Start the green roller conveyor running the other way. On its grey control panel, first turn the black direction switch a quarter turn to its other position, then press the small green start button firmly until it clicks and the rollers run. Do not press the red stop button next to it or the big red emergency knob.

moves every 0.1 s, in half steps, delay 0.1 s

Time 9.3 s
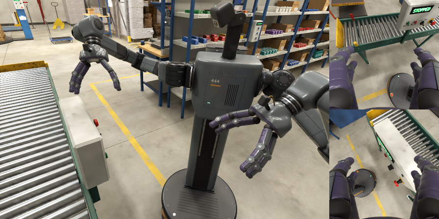C532 R430577424511580441401508493151t522413676i522587676m478587676r478413676e465585540 L549589352425565485477495597151t522588676i522412676m478412676r478588676e671621378

hold
R500498500 L500498500
R500490500e500490500 L500490500e500490500
R500478500e500478500 L500480500e502478501
R500470500e502468501 L502470501e502468501
R502462501e500462500 L502462501e500464500
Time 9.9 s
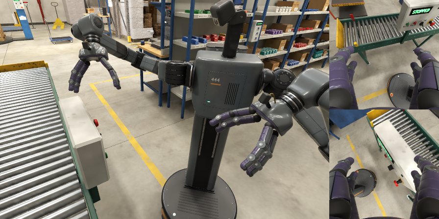C532 R430575424511580441401508493151t522413676i522587676m478587676r478413676e464583540 L549586352425565485477495597151t522588676i522412676m478412676r478588676e671619378

R502454501e498458499 L500452500e498456496
R500450500e497456498 L500448500e496454495
R500452500e497456498 L500452500e498456496
R500456500e498458499 L500458500e500458500
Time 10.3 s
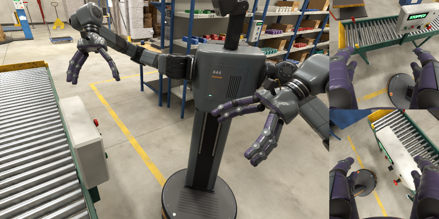C532 R430563424511580441401508493151t522413676i522587676m478587676r478413676e464571539 L549574352425565485477495597151t522588676i522412676m478412676r478588676e670607377

R500460500e500458500 L500460500e502460501
R500460500e500458500 L500460500e502460501
R500458500e500460500 L500458500e500460500
R500456500e500458500 L501458498e500458500
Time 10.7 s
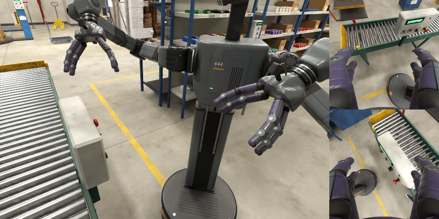C532 R430554424511580441401508493151t522413676i522587676m478587676r478413676e464562539 L549565352425565485477495597151t522588676i522412676m478412676r478588676e670597377

R500460500e502460501 L501460498e502460501
R500460500e500460500 L500460500e500460500
R500462500e502460501 L502462501e502462501
R500464500e502462501 L502464501e502464501
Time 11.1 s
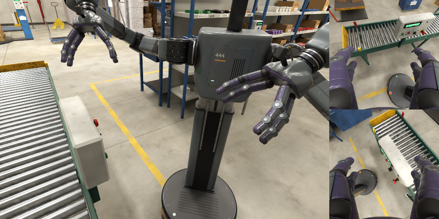C532 R430545424511580441401508493151t522413676i522587676m478587676r478413676e464553539 L549556352425565485477495597151t522588676i522412676m478412676r478588676e671588377

R503462499e500464500 L500462500e500464500
R503460499e498462499 L500460500e498460499
R500462500e500462500 L500462500e500462500
R500462500e500464500 L500464500e500462500
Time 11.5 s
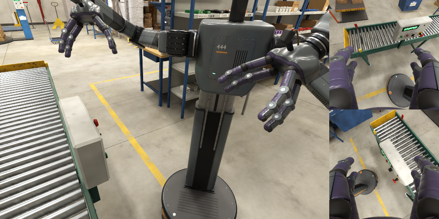C532 R430536424511580441401508493151t522413676i522587676m478587676r478413676e464544539 L549547352425565485477495597151t522588676i522412676m478412676r478588676e670580377

R500464500e500464500 L500464500e501464503
R500460500e500460500 L500460500e502460501
R500460500e502460501 L500460500e502460501
R500462500e502460501 L502462501e501462503
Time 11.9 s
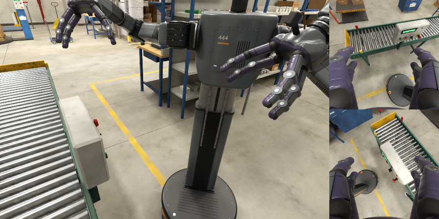C532 R430528424511580441401508493151t522413676i522587676m478587676r478413676e464536539 L549539352425565485477495597151t522588676i522412676m478412676r478588676e671571377

R500468500e505462503 L502468501e504464505
R502478501e505470503 L500476500e505470506
R502486501e503484502 L500486500e502484504
hold
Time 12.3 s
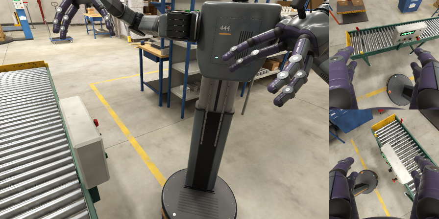C532 R430521424511580441401508493151t522413676i522587676m478587676r478413676e465529540 L549533352425565485477495597151t522588676i522412676m478412676r478588676e671565378

hold
R497500498506496495500t500502500i500498500m500498500r500502500
R494502498514490490500t500511500i500489500m500489500r500511500
R494504498519486486500t500512500i500488500m500488500r500512500
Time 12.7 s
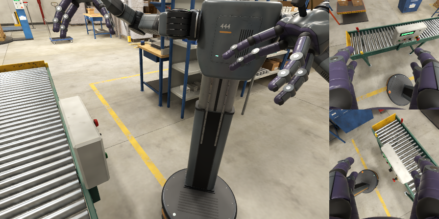C532 R430521424514581444401511491151t522414676i522586676m478586676r478414676e461526538 L549532353425565485477495597151t522588676i522412676m478412676r478588676e671565378

R495504497523482484500t500510500i500489500m500489500r500511500
R493504495526480484500t500506499i500490499m500490499r500510499
R496506495526480484500t500505500i500489500m500489500r500511500e463440462
R498506496526480484500t500505500i500489500m500489500r500511500e474426467
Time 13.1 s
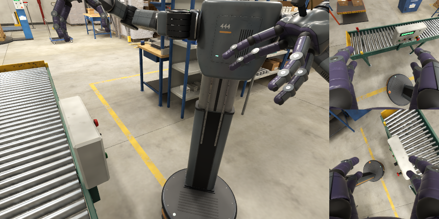C532 R429523424529587459404523482126t522427676i522572676m478572676r478428676e453520531 L549532352425565485477495597151t522588676i522412676m478412676r478588676e671565378

R499506497526480484500t500507500i500488500m500488500r500512500e476430464
R502506497523480484500t500508500i500489500m500489500r500511500e474446457
R502508497523480484500t500509500i500489500m500489500r500511500e473458455
R501510496521482488500t500509500i500488500m500488500r500512500e476466457
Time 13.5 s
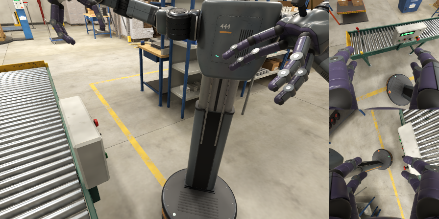C532 R429524424545588482412540473103t522435676i522557676m478557676r478443676e447506523 L549532352425565485477495597151t522588676i522412676m478412676r478588676e671565378

R499510497517484490500t500509500i500488500m500488500r500512500e483468464
R504508498515484489500t500509500i500488500m500488500r500512500e493454468
R507508500514486490500t500509500i500488500m500488500r500512500e502438470
R510510500513486492500t500511500i500488500m500488500r500512500e506436470
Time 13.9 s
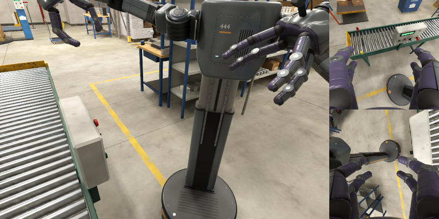C532 R430527424556583503422554468075t522448676i522542676m478542676r478458676e444493512 L549532352425565485477495597151t522588676i522412676m478412676r478588676e671565378

R508510498513486492500t500512500i500488500m500488500r500512500e508436467
R517524497512482489500t500512500i500488500m500488500r500512500e506444460
R528542495515478486500t500512500i500494500m500494500r500506500e501456460
R538562497508484489500t500512500i500494500m500494500r500506500e500478478
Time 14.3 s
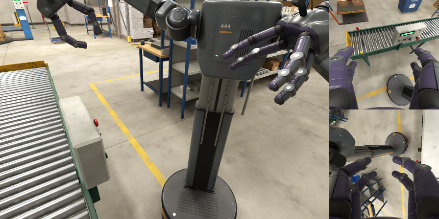C532 R433531424560577519431563464046t522462676i522528676m478528676r478472676e445481503 L549532353425565485477495597151t522588676i522412676m478412676r478588676e671565378

R546578500498494496500t500512500i500496500m500496500r500504500e508494510
R549588507489504502500t500503499i500492498m500492498r500508498e517500531
R546588510484514506500t500501500i500499500m500499500r500501500e528498544
R540588509484520509500t500504499i500495499m500495499r500505499e533494547
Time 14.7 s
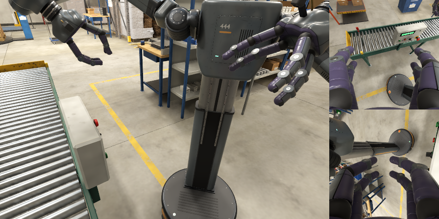C532 R443549424562576519433564461029t522473676i522521675m478521675r478479675e448480508 L549533352425565486477495597151t522588676i522412676m478412676r478588676e671565378

R535590505483522510500t500514496i500484494m500484494r500516494e534494546
R529592503484522513500t500503500i500501500m500501500r500499500
R527590504484524513500i500506502m500506502r500494502
R523590506485526514500
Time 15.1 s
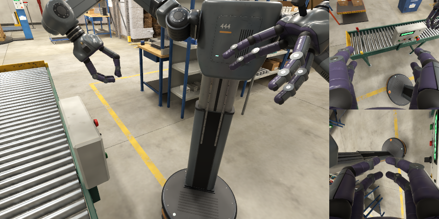C532 R451570425557582500423553466015t522481674i522515674m478515674r478485674e455480518 L549532352425565485477495597151t522588676i522412676m478412676r478588676e671565378

R521590508485526514500
R519588508486524517500
R515586506486524517500
R512586504486526520500
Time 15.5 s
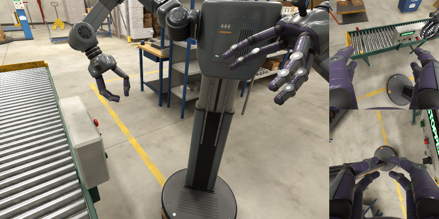C532 R455590426546587481412541477026t522477676i522522676m478522676r478478676e460480524 L549532353425565485477495597151t522588676i522412676m478412676r478588676e671565378

R509586504488526521500
R507582505487524522500
R505578506486522524500
R503570507487522525500
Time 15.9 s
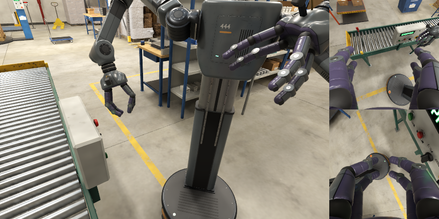C532 R456610426527590465404525491026t522477676i522522676m478522676r478478676e462481526 L549532352425565485477495597151t522588676i522412676m478412676r478588676e671565378

R499564504486522527500
R496558502486520527500
R496550502488516528500
R494542501488514528500e443482417
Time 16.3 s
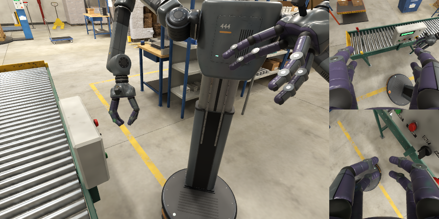C532 R455624427503588453400505505026t522477676i522522676m478522676r478478676e456480519 L549532353425565485477495597151t522588676i522412676m478412676r478588676e671565378

R494538501485514529500
R491534503486514531500e437526422
R491528503487514532500e440546439
R491524503487514532500
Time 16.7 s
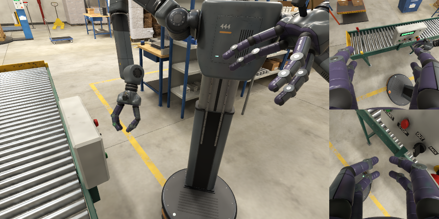C532 R453631426479581445402485516026t522477676i522522676m478522676r478478676e443485504 L549532352425565485477495597151t522588676i522412676m478412676r478588676e671565378

R489520502487512532500
R489516502486510534500
R487512501486508534500
R488510499486508534500
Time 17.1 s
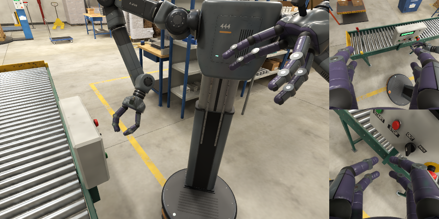C532 R450635427458569441409466525026t522477676i522522676m478522676r478478676e436498499 L549532353425565485477495597151t522588676i522412676m478412676r478588676e671565378

R488506499486508534500
R488502499486508534500
R487500498486508531500
R488498499486506531500
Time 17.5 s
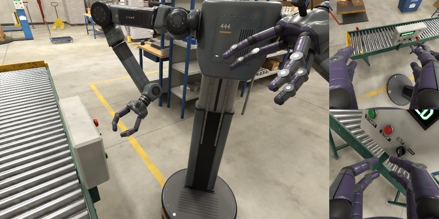C532 R447635427439549437422448535026t522477676i522522676m478522676r478478676e430516493 L549532352425565485477495597151t522588676i522412676m478412676r478588676e671565378

R490496498486506534500
R490494498487506532500
R490494498488506528500
R491494499490504522500
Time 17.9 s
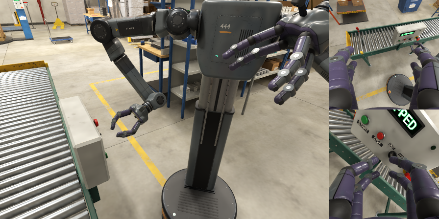C532 R444633426427523436440434545026t522477676i522522676m478522676r478478676e429535485 L549532352425565485477495597151t522588676i522412676m478412676r478588676e671565378

R494496498494502515500
R498498499497502508500
R500498500
R500498500499500502500
